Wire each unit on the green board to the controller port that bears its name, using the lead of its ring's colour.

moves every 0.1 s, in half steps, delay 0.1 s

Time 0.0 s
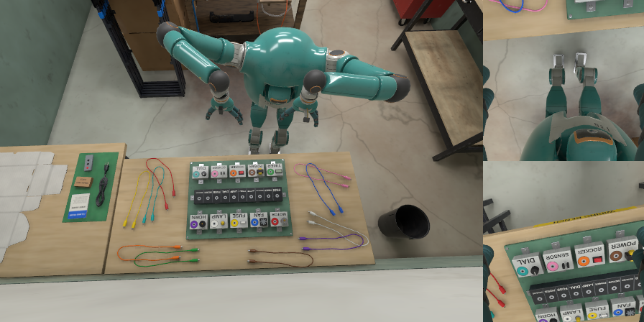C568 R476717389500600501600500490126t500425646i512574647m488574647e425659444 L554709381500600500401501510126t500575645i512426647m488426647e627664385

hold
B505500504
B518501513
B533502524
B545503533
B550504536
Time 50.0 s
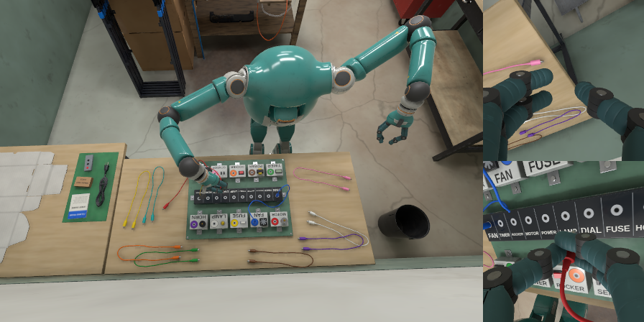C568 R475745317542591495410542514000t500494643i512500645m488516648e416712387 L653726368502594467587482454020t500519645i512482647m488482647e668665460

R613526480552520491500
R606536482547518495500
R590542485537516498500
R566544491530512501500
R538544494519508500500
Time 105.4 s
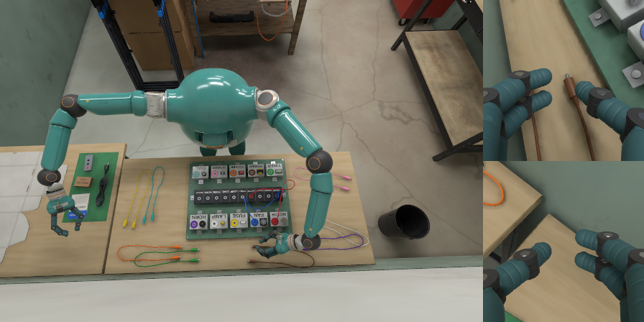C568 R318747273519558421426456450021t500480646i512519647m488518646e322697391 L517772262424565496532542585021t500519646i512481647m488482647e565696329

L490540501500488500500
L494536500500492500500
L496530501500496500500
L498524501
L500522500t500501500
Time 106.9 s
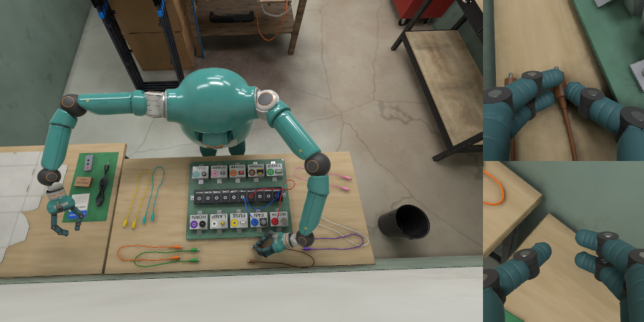C568 R318747273519558421426456450021t500480646i512519647m488518646e322697391 L514782262424565490525542588005t500510643i512492647m488485647e565701328

Lt500488495i500512494m500514495
Lt500483491i500517491m500519492
hold
L503502501i500510495m500520491
L503486501t500487493
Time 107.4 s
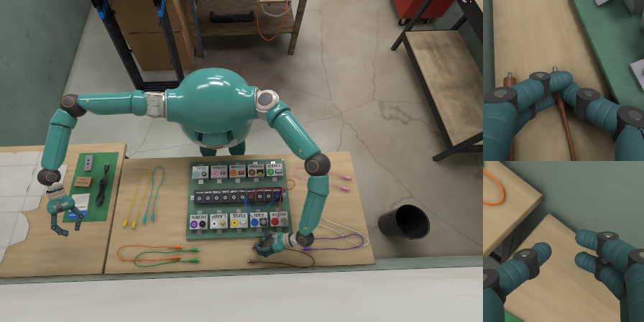C568 R318747273519558421425456450021t500480646i512519647m488518646e322697391 L514783262425565490525542588000t500506642i512500643m488485647e565701328

L502468499
L500456500t500491496i500505498m500516494
L501460502t500497499i500500501m500511496
L501468502t500498500m500510497
L500482500t500497499
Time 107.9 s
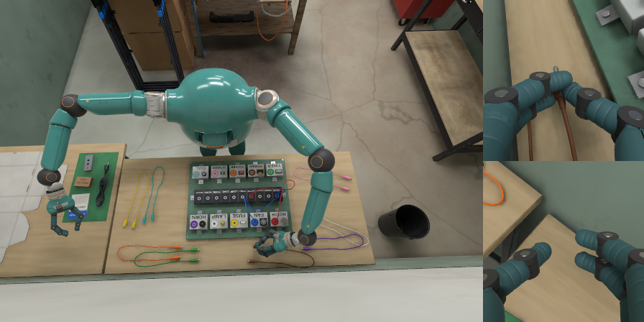C568 R318747273519558421425456450021t500480646i512519647m488518646e322697391 L515774262425565490524542587000t500508643i512499644m488486647e567695330

Lt500495498i500502499
hold
hold
L513512500
L523524501
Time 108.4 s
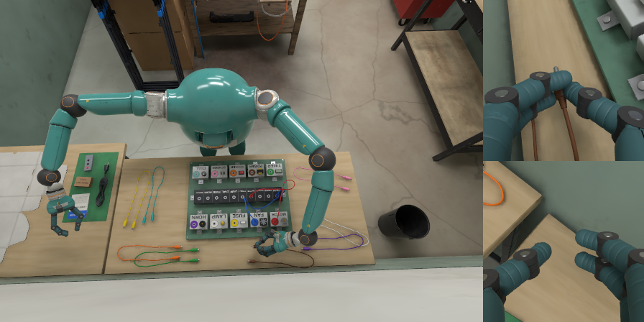C568 R318747273519558421425456450021t500480646i512519647m488518646e322697391 L515773262425565490525542587000t500508644i512499644m488486647e567694330

L525528500
L518526498t500493497
L508524499
L500522500t500495498m500507498
L499514498t500499499i500501500m500503499
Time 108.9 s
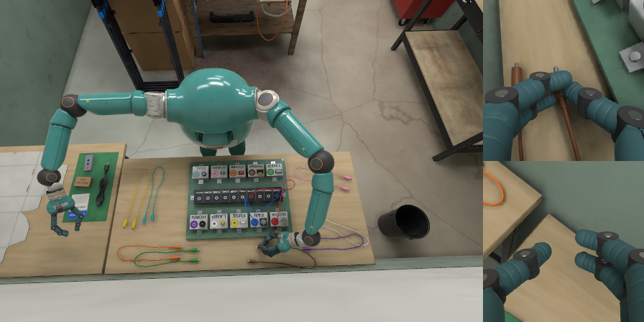C568 R318747273519558421426456450021t500480646i512519647m488518646e322697391 L520779262425565490525542587000t500508643i512499644m488486647e568699330

Lt500501500i500499500m500499500
Lt500503500i500498500m500498500
Lt500503500i500496500m500497500
Lt500504500i500495500m500496499
Lt500507501i500487501
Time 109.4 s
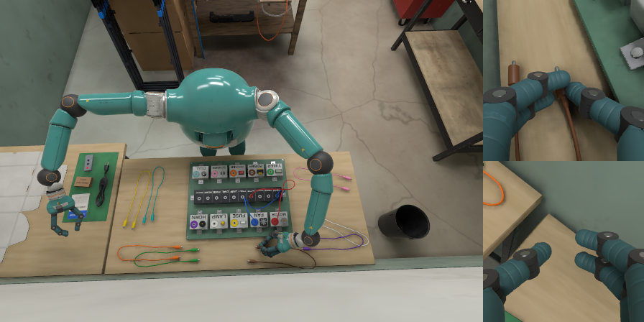C568 R318747273519558421426456450021t500480646i512519647m488518646e322697391 L520781262425565490525542587004t500511644i512497644m488483647e567701330

Lt500507501i500487502m500498499
Lt500505501i500489502
Lt500503501
Li500497501
L500508500i500498501
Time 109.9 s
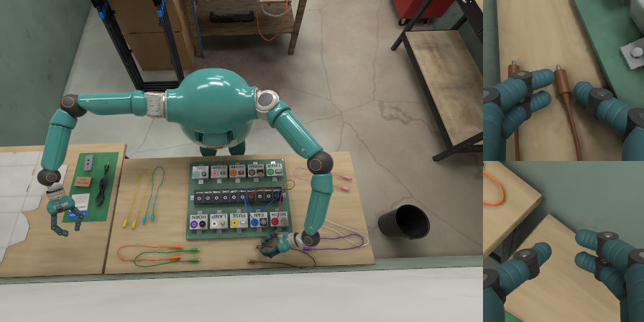C568 R318747273519558421426456450021t500480646i512519647m488518646e322697391 L520781262425565490525542587019t500518645i512483646m488481646e568701330

L500514500t500497500i500503500m500503500
Lt500496500i500504500m500504500
L500510500t500497501i500505500
Lt500498501i500504500m500504500
Lt500498501i500505500m500504500
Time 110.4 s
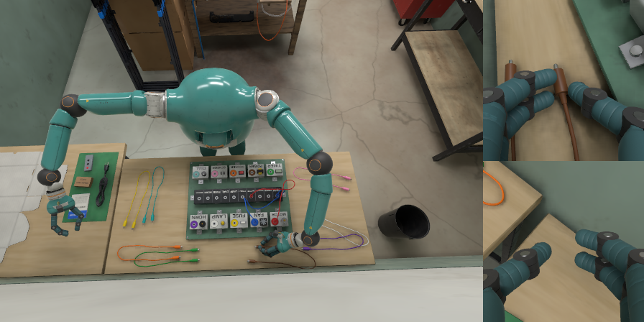C568 R318747273519558421426456450021t500480646i512519647m488518646e322697391 L519782262424565490524542587010t500512644i512486646m488484646e567702330

Lt500498501i500505500m500504500
Lt500498501i500505500m500504500
Lt500503501i500505500m500499500
Li500505500
Lt500496498i500503498m500505498
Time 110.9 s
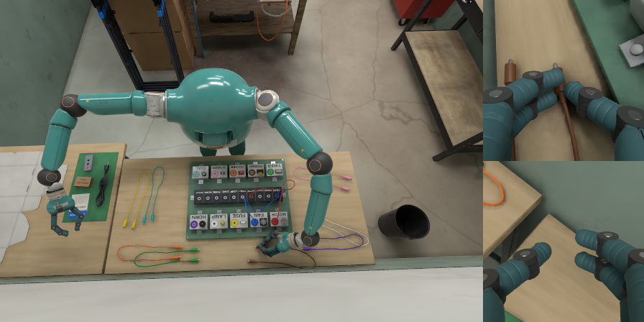C568 R318747273519558421426456450021t500480646i512519647m488518646e322697391 L519782262424565490524542587003t500510645i512493647m488486647e567702330

L500502500t500496499
L500484500
L500462500
L500450500t500498499i500501500
L501456502t500497499m500502500e502464506
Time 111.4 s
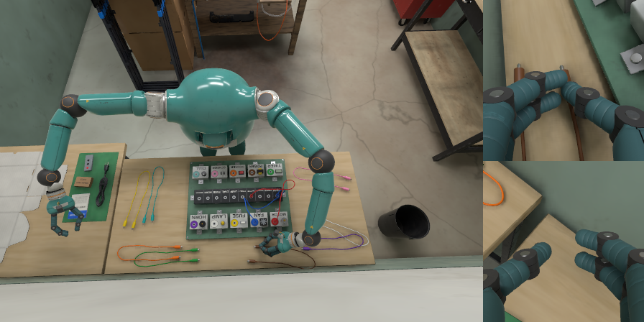C568 R318747273519558421426456450021t500480646i512519647m488518646e322697391 L520777262425565490524542587000t500506644i512495645m488491645e568699330

L501474502t500499502i500501502m500502502
L500490500
L500500500m500503501
Lt500497499i500503499m500503499
Lt500487493i500511495m500510495
Lt500482490i500515492m500514493
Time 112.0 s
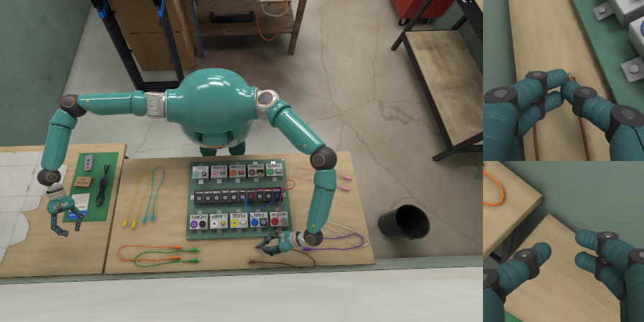C568 R318747273519558421426456450021t500480646i512519647m488518646e322697391 L520772262425565490525542587000t500506646i512495647m488494647e568694331

Lt500482489i500515492m500514493
L500500500t500486492i500512494m500510495
Lt500495496i500504497m500503498
Lt500509500i500491500m500491500
Lt500518502i500484501m500485502
Lt500517502i500484502m500485502
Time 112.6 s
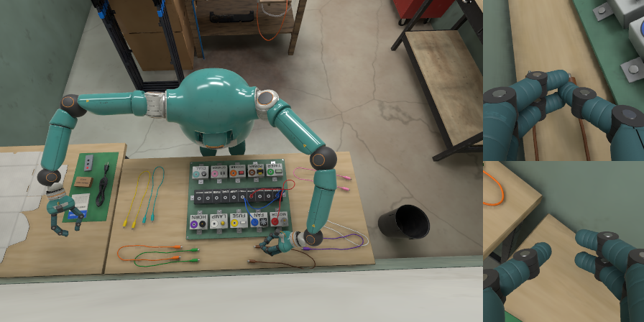C568 R318747273519558421426456450021t500480646i512519647m488518646e322697391 L520772262425565490525542587000t500505643i512495645m488494645e568694331

hold
Li500495500
Lt500501501i500499500m500499500
hold
Lt500499500
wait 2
L494518500
L489536499
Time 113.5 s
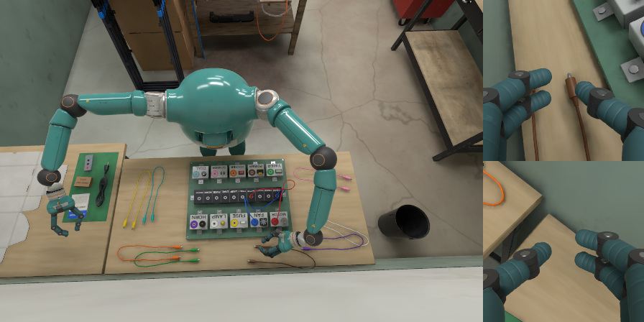C568 R318747273519558421426456450021t500480646i512519647m488518646e322697391 L520772262425565490525542587021t500519645i512481647m488481647e568694331

L489544497
L491538497
L494532500
L500526500
L502526499t500502501
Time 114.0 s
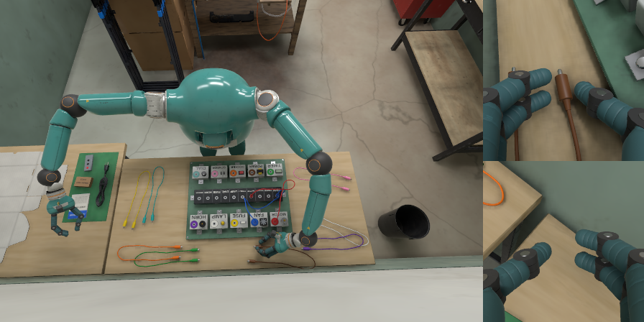C568 R318747273519558421426456450021t500480646i512519647m488518646e322697391 L517781262424565490524542587020t500518645i512481647m488481647e566700329

L501530497t500500502i500505500m500504500
L502530499t500500502m500505500
Lt500500503i500506500m500505500
Lt500501503i500506500m500505500
Lt500507503i500506500m500501500
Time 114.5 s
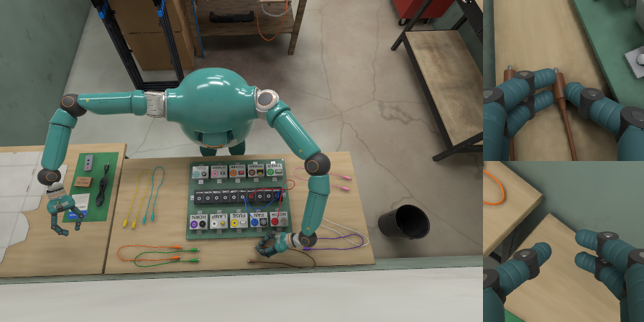C568 R318748274519558421426456450021t500480646i512519647m488518646e322697391 L517783262424565491525541588007t500509643i512486647m488484647e565702328

Li500506500m500501499
Li500507500
Li500507499
Lt500500501i500505498m500505499
L501524502t500492497i500511494m500512496
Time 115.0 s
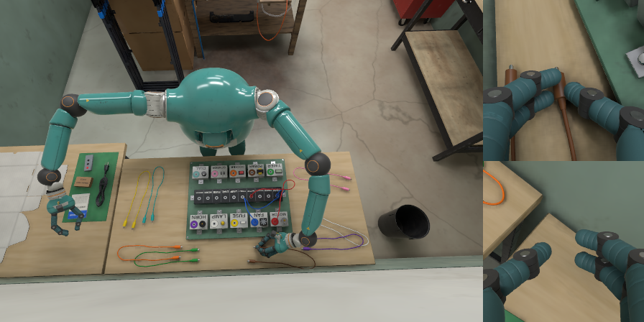C568 R318748274519558421425456450021t500480646i512519647m488518646e322697391 L517782262424564490524542587005t500509643i512490648m488484647e566702329

Lt500484492i500517491m500518493
Lt500483491i500519490m500518492
L501520502m500518492
L503510501501502497500i500519491
L501492502i500510496
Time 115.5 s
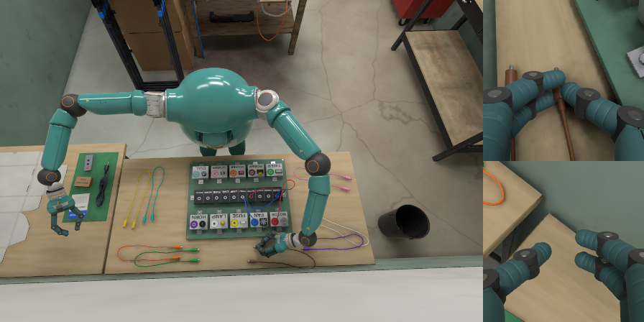C568 R318747273519558421425456450021t500480646i512519647m488518646e322697391 L517783262424564490524542587000t500505642i512498643m488485647e566702329

L501472502
L500456500t500488494i500507497m500518493
L501458502t500494498i500503499m500513496
L501468502t500497499i500501500m500510497
L499482498
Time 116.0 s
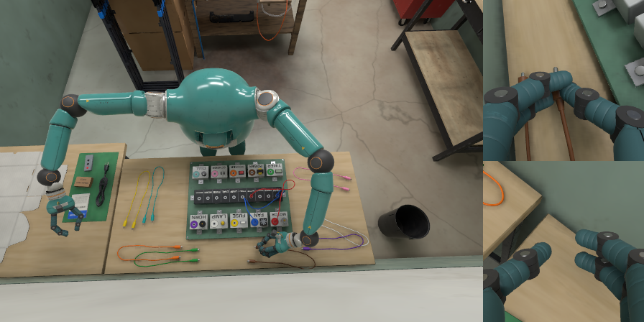C568 R318747273519558421425456450021t500480646i512519647m488518646e322697391 L517775262425565491525542587000t500506642i512499644m488485647e567696330

Lt500494497
hold
hold
L513512500
L525522500
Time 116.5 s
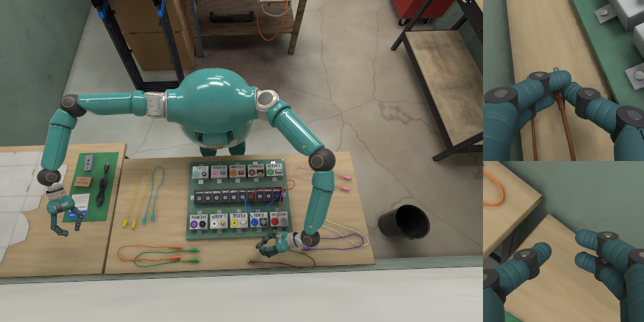C568 R318747273519558421425456450021t500480646i512519647m488518646e322697391 L517773262425565491525542587000t500507643i512499644m488485647e567695330

L525526500
L517524501
L508524499
L502522499t500495498m500507498
L500514500t500498499i500501499m500503499
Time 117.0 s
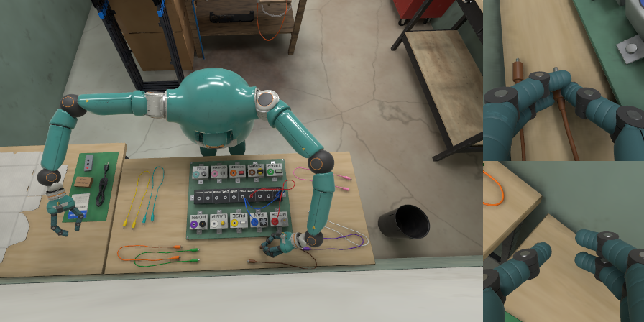C568 R318747273519558421426456450021t500480646i512519647m488518646e322697391 L522779262425565491525542587000t500507643i512499644m488485647e568700330

Lt500501500i500499500m500499500
Lt500502500i500498500m500498500
Lt500504500i500496500m500497500
Lt500504500i500495500m500496499
Lt500508501i500487501
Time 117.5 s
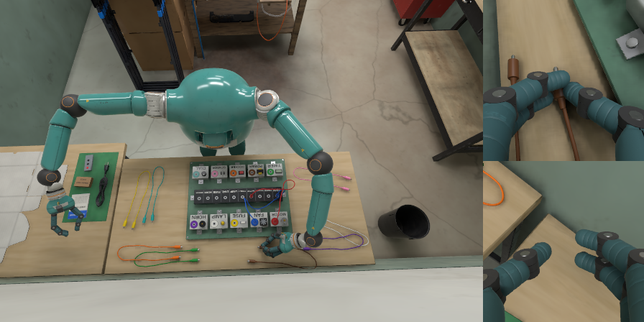C568 R318747273519558421426456450021t500480646i512519647m488518646e322697391 L522781262425565491525542587002t500509643i512497644m488483647e568701330

Lt500508502i500488502m500500499
Li500490502m500501500
Lt500504501i500494501
L500502500i500497501
L500508500
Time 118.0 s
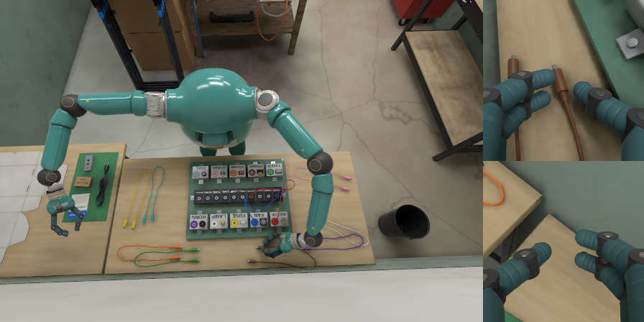C568 R318747273519558421426456450021t500480646i512519647m488518646e322697391 L522781262425565491525542587019t500518645i512484646m488481647e568701330

L500514500t500497501i500503501m500504500
L500514500t500497501i500505500m500505500
Lt500497501i500505500m500505500
Lt500497501i500506500m500506500
Lt500497501i500505500m500505500
